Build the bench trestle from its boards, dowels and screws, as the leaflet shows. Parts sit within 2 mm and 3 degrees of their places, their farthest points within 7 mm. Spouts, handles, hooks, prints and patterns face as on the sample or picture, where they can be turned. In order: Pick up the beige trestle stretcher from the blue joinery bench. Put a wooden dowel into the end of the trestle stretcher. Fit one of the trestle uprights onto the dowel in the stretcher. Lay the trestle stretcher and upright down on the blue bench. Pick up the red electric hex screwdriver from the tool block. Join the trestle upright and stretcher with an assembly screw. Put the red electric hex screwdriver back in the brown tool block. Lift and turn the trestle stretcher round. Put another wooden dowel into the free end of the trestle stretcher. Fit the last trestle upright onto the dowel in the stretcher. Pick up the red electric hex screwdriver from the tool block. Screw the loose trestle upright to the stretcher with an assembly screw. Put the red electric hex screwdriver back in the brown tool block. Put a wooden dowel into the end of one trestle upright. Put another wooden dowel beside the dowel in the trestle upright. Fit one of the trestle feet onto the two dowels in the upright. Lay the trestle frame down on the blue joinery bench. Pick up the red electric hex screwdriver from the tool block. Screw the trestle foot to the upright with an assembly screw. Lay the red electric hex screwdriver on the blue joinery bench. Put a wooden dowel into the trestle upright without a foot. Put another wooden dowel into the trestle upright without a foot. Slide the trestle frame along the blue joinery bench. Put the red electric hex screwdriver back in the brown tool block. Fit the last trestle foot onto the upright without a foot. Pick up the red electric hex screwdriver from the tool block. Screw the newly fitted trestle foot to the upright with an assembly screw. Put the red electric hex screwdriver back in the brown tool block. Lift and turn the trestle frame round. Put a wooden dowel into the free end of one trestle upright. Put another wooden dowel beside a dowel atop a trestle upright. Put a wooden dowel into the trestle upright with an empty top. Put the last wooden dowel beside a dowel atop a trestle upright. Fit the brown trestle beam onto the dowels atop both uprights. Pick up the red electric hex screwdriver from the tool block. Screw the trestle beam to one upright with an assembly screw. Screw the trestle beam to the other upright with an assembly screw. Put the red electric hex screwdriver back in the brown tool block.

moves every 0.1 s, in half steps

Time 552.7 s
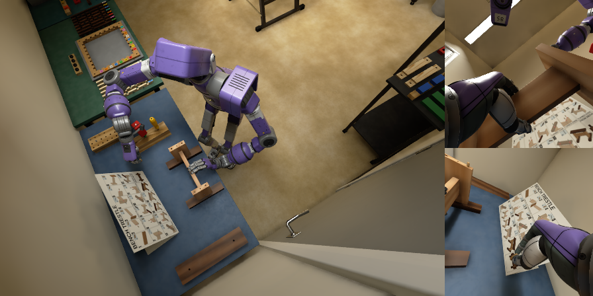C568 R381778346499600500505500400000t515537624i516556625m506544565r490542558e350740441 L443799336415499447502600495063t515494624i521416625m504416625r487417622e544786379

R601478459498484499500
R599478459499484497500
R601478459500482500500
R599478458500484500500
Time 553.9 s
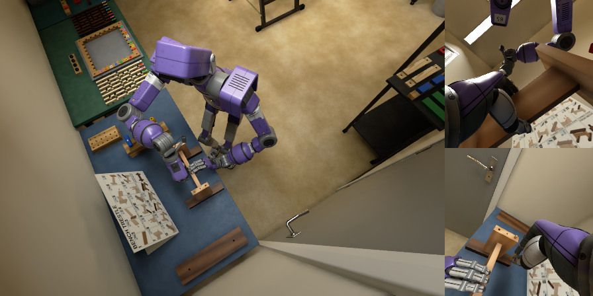C568 R445764319500600500541500409000t515537624i516556625m506544565r490542558e378738388 L443799336415499447502600495063t515494624i520416625m504416625r487417622e545786379

R599480459498484499500
R593482461498486499500
R581490466498486499500
R551512480
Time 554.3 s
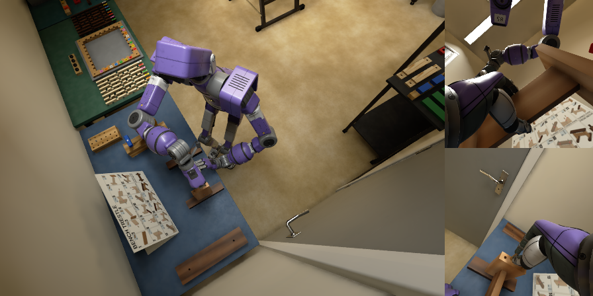C568 R464761312500600500550500414000t515537624i516556625m506544565r490542558e394735378 L443799336415499447502600495063t515494624i520416625m504416625r487417622e544786379

R520528492
R501524498500500500500
hold
hold
R502500501
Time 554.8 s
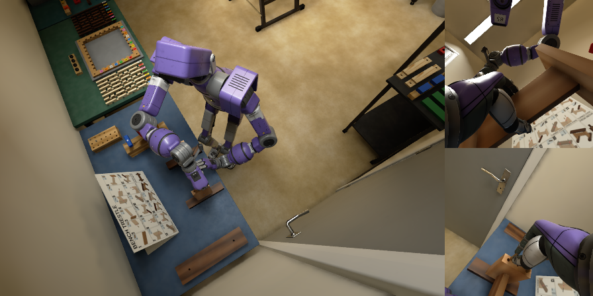C568 R465765311500600500551500414000t515537624i516556625m506544565r490542558e396737377 L443799336415499448502600495063t515494624i520416625m504416625r487417622e545786379

R500502500e497494501
R502510496e497492501
R503520495e498496499
R504524497e497498501
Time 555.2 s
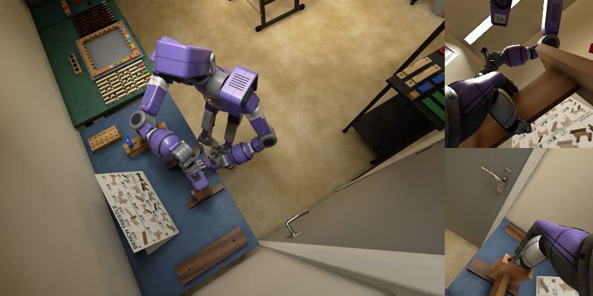C568 R465767311500600500551500414000t515537624i516556625m506544565r490542558e396736377 L443799336415499447502600495063t515494624i520416625m504416625r487417622e544786379

R501516498e496496500
R500514500e497498501
R498518499 Lt504444483m501516497
R500508500t500503499i501496499
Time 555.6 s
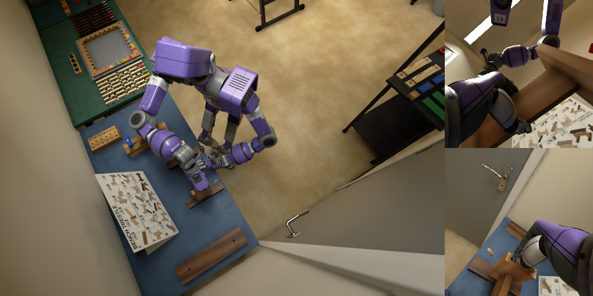C568 R465771310500600500551500414000t516541623i517553625m506544564r490542558e395736377 L443799336415499448502600495063t515494624i520416625m504416625r487417622e544786379

Rt499498501i499501501m500499510r500498508
R500500500t499501501i500498501
Rm500500508
Rt500504500
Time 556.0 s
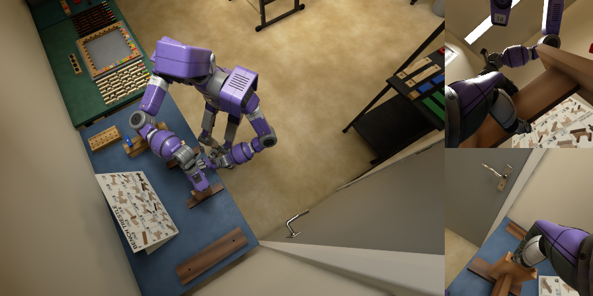C568 R465771310500600500551500414000t515540624i517553626m506543574r490540565e395736377 L443799336415499448502600495063t515494624i520416625m504416625r487417622e544786379

Rt500504499i501494498m500501500
Rt500506498i501492497m500500497r500500497
Ri501494498
Rm500500497r500500497
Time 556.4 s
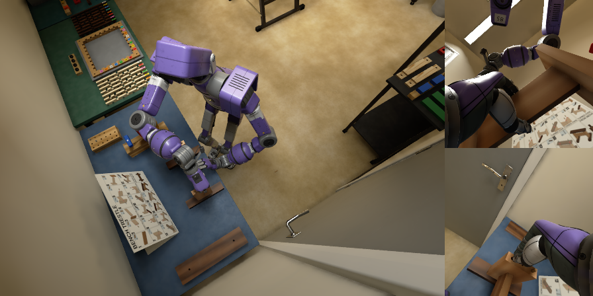C568 R465771310500600500551500414000t515541624i517551625m506543572r490540563e395736377 L443799336415499447502600495063t515494624i520416625m504416625r487417622e544786379

Rm500500497r500501498
Rt501505499r500501498
Rt501504498m500500498
hold
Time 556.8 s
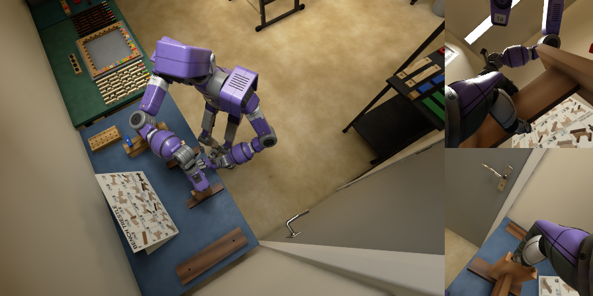C568 R465771310500600500551500414000t515541624i517552626m506544569r490541561e395736377 L443799336415499447502600495063t515494624i520416625m504416625r487417622e544786379

Rt500504498
hold
Rt500504499i500496499
R500498500 L500502500t502453489i500525496m500513497r501506499
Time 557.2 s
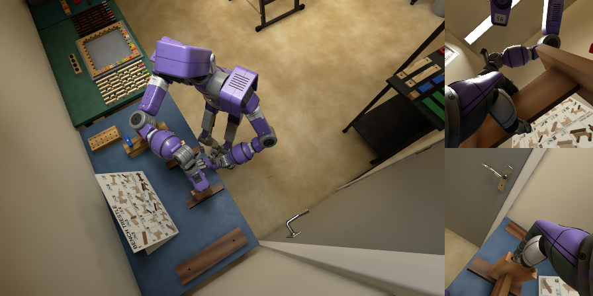C568 R465771310500600500551500414000t515540624i517551626m506544568r490541561e395736377 L443799336415499447502600495063t515494624i520416625m504416625r487417622e544786379

R500480500 Lt500481499i500510499m500505499r500502500
R500470500 Lt500501500i500499500m500499500r500499500
R500480500i501496499 Lt500501500
Lt500501500i500499500m500499500r500498500
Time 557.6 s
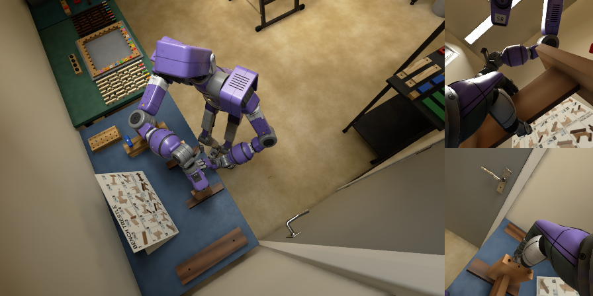C568 R465767310500600500551500414000t515540624i517551626m506544568r490541561e395734377 L443799336415499447502600495068t515497624i521414625m504414625r487415622e544786379

L500502500t500501500i500499500m500498500r500498500
R500500500 L500500500t500504499i500496500m500495500r500495500
Ri501497499 Lt501507499i500489500m500489500r500490500
Lt500509500i500484500m500486500r500487500
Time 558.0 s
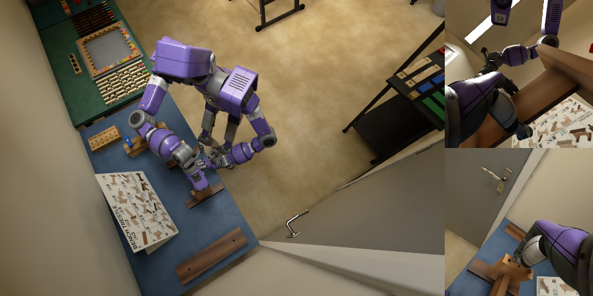C568 R465767310500600500551500414000t515540624i518551625m506544568r490541561e395734377 L443799336415500447502600496081t515502623i521405625m504406625r487407622e544786379

Rt500504499 Lt500506501i500490500m500491500
Rt500503498i500499499 Lt500501501i500499500m500498500r501497500
Rt500503499m500500501r500500501 Li500505500m500502500
Rm500500502r500499502
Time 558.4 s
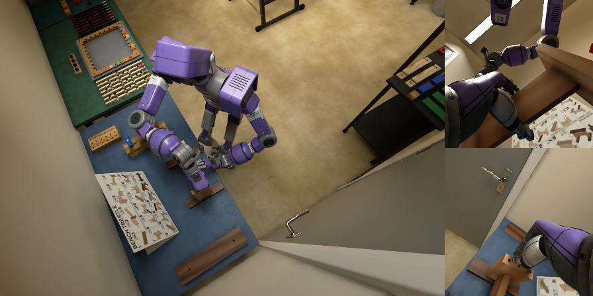C568 R465767310500600500551500414000t514538624i518549625m506544569r490541561e395734377 L443799336415499447502600496088t515505624i521402625m504401625r488401622e544786379

Rt500505499 Lt500499500
Rt500505498
R500488500t500501499i499504501
R500466500t500491500i498514502m500500502r500500502
R500454500t500482500i498525502m500500503r500500503e500466496
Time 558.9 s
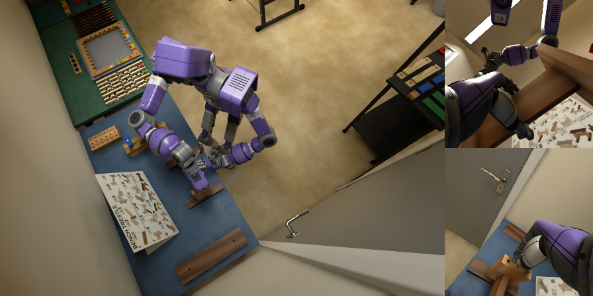C568 R465764310500600500551500414000t514537624i517551626m506544571r490540563e395732377 L443799336415499447502600496087t515504624i521403625m504402625r488402622e544786379

R500454500t500480500i498525500m500500504r500500503e496454495
R500468500t500487500e495460497
R500486500m500500501
hold
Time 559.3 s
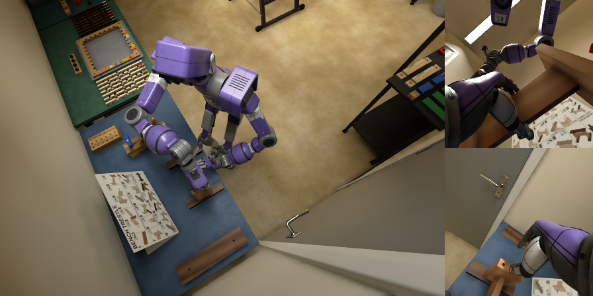C568 R465757310500600500551500414027t514518624i515576626m506544574r490540566e395725376 L443799336415499447502600496087t515504624i521403625m504402625r488402622e544786379

Rt501500500
Ri500499500
hold
Rt500501500
hold
Rt500501500i500499500
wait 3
Rt500496501i500505501
Rt499487502i499515501
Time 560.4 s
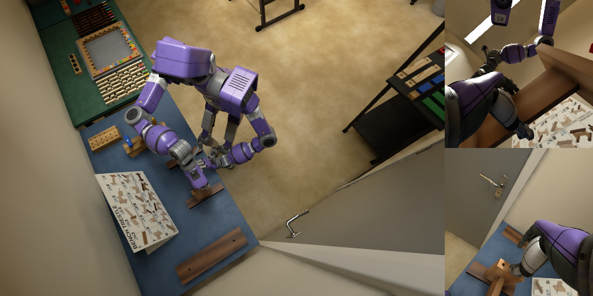C568 R465757310500600500551500414029t515517625i515578626m506544574r490540566e395725376 L443799336415499447502600496087t515504624i521403625m504402625r488402622e544786379

Rt500476500i500525499
Rt500474498i500524497
Ri501516497
hold
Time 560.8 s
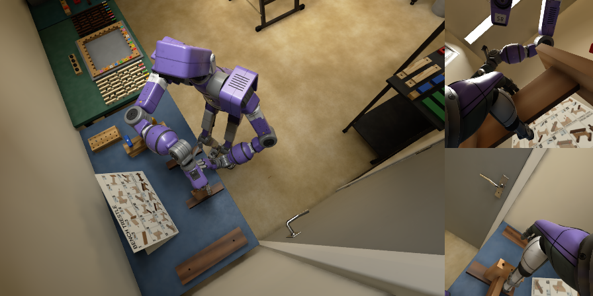C568 R465757310500600500551500414070t515490624i515605624m506544574r490540566e395725376 L443799336415499447502600496087t515504624i521403625m504402625r488402622e544786379

hold
hold
R480500508500504500500t500507501i499497501 L517502511
R458498516500510500500t500513501i499491502 L535502523
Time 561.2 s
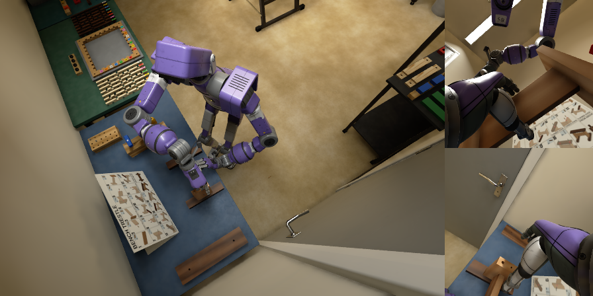C568 R463757311500600500549500413067t515492624i515604624m506544574r490540566e393725376 L445799338415500447502600496087t515504624i521403625m504402625r488402622e545786379

R436498527500516500500t500514500i499489502 L548500533
R420496535500520500500t500512495i500488501 L556498534
R407496539500524500500t500511489i500489495 L566500526
R401496541502524501500t501512484i500491491e426498554 L570498512
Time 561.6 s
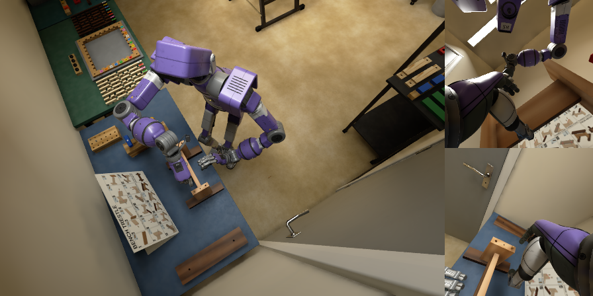C568 R445756319500600499534499406040t515510617i515587623m506544574r490540566e380727384 L458799344415500447502600496087t515504624i521402625m504402625r488402622e555781383

R401498541502524501500t501509487i501490484e428496559 L579494488
R404496540500524500500t501511492i501490486 L587492465
R401498541503524499500t501510497i502490491 L592490454
R403496541502524501500t501511499i501490497 L591488453
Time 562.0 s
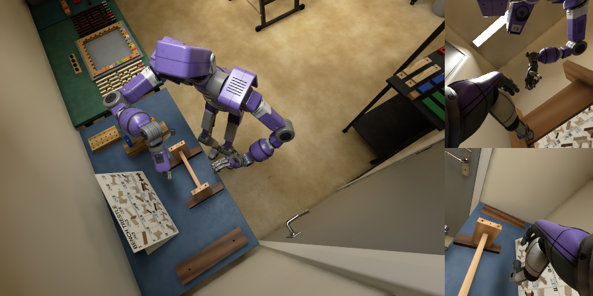C568 R424756328500600500517500402021t517523607i516574608m506544574r490540566e365727398 L477797337415500448502600496087t515504624i521402625m504402625r488402622e564771380

R401496541502524501500t501508500i501489500 L592490454e529452475
R403496541502524501500i501495500 L590492455
R404496540500524500500t501503500i501495500 L584490456
R401498541500524500500t499494499i500497499e460494579 L578492460
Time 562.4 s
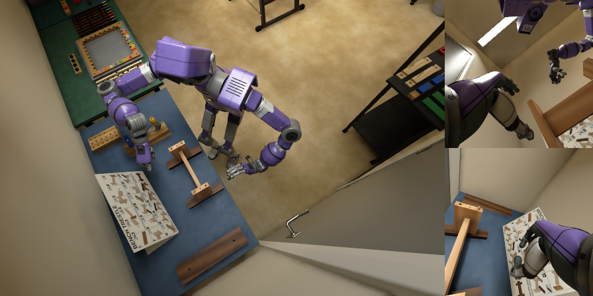C568 R403755336500600499499499400010t518530607i518566608m506543574r490540566e355727414 L496795327415500448502600496087t515504624i521402625m504402625r488402622e570762375

R404496540502524501500t499496499i500494499m500500497r500500497 L559494470
R401496541502524501500t500501500i500498500m500501500r500500501 L543496480
R409496540500522500500t501503500m500500501r500500501 L522498489
R418496536500520500500t501504500
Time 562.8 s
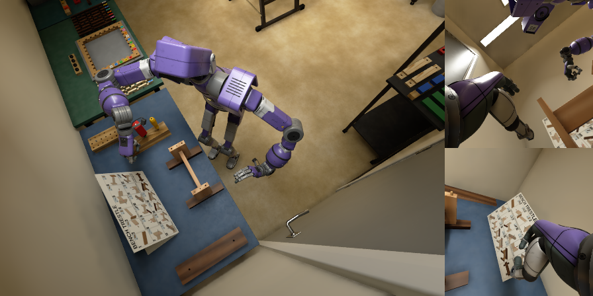C568 R383754345500600499482499402010t518529606i518563608m506544574r490540566e349726430 L503794324415500448502600496087t515504624i521402625m504402625r488402622e572758374

R437498525502516501500t500500499i500498499m500499500r500500499
R455500517502512501500t500501500i500501500m500500501r500499500
R477498508i500501500m500501500r500499500
R494498503500502500500m500501500r500500501
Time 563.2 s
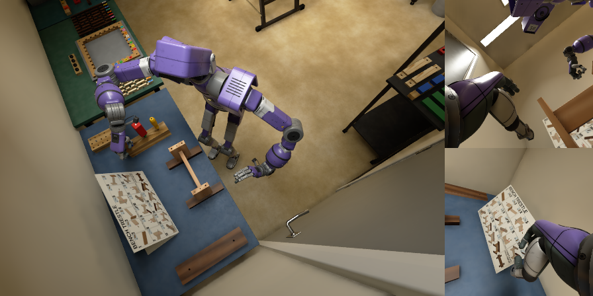C568 R375754348500600500475500403009t518530606i518564607m506543574r490540566e348725437 L503794323415499448502600495087t515504624i521402625m504402625r488402622e572758374

hold
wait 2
B500501502
B499504506
B498507511
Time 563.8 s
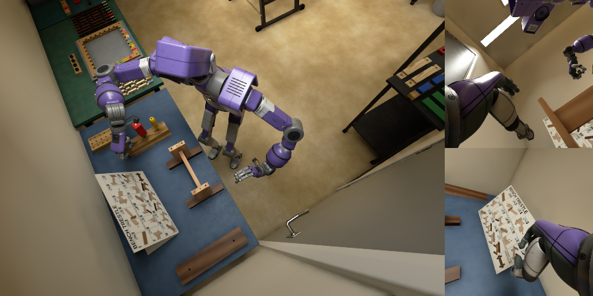C568 R376754348500600500476500403009t518530606i518564608m506544574r490540567e348725436 L504794324415500447502600495087t515504624i521402625m504402625r488402622e573758374

B497511515
B496514519
B496516524
B495518528
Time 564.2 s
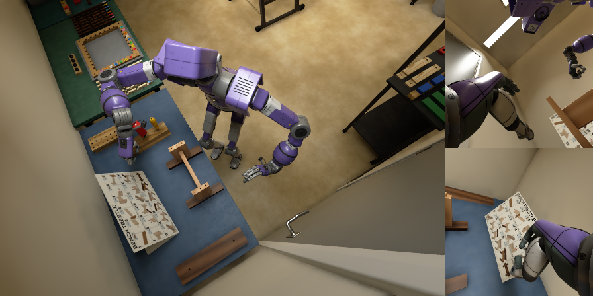C568 R387753341500600500481500402009t518530606i518564608m506544574r490540567e354725428 L516794324418499442502600496087t515504624i521402625m504402625r488402622e582758379

B494521531
B493524535
B492526539
R503500499 B492528542
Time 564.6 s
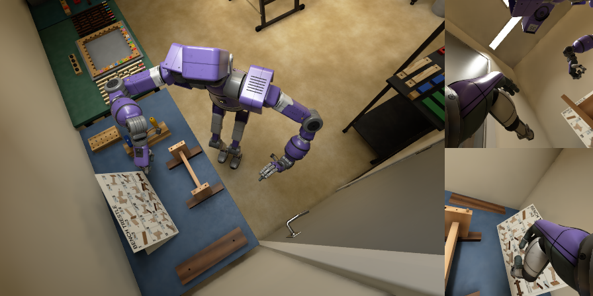C568 R404753332500600500490500400009t518530606i518564608m506544574r490540567e366725413 L535794326424500435503600496087t515504624i521402625m504402625r488402622e597758388

B491530545
B491532548
B490534551
B489535552
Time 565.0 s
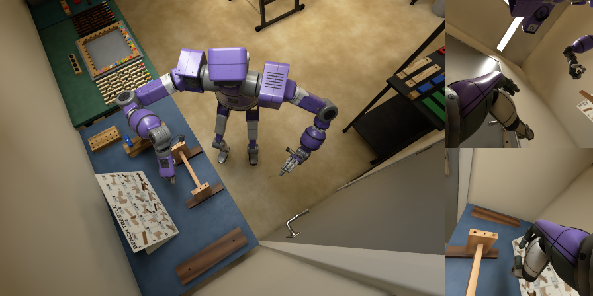C568 R437754319500600500506500400009t518530606i518564608m506544574r490540567e384725395 L567794334435500424503600496087t515504624i521402625m504402625r488402622e617758403

B488536555
B489536555
B488538558
B488539558
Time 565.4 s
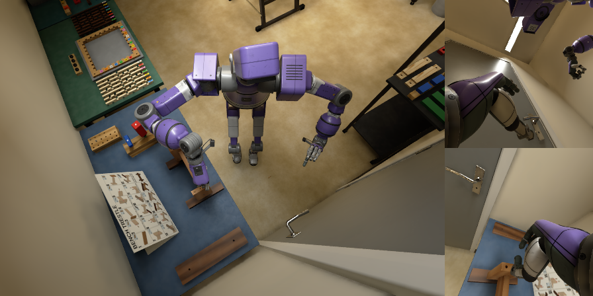C568 R473754312500600500522500403009t518530606i518564608m506544574r490540567e408725378 L598794348448500414504600497087t515504624i521402625m504402625r488402622e636758424

B488540560
B488540561
B488539559
B487539559
